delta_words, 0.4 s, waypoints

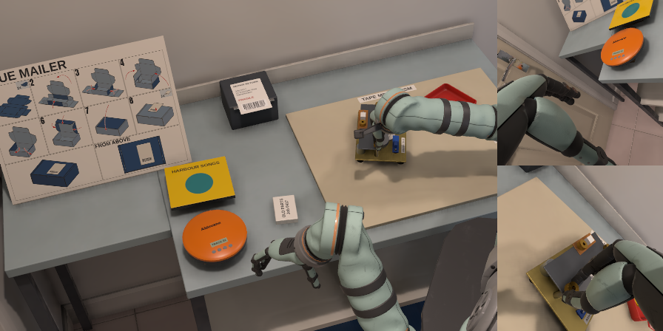R 194 1156 1180, 0 100 0, -8 0 100, 4, tips 13 28 104, 13 51 105, 5 38 53. L -16 1028 740, 0 100 0, 92 0 -40, 81, tips 13 10 103, 18 -89 104, 3 -89 105. Base. Camera 1222, -6 71 70, 100 8 0

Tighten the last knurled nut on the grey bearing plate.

R right 1 ccw 32 open 4t500497500i501503500 L right 0 tipaway 0 B500500500
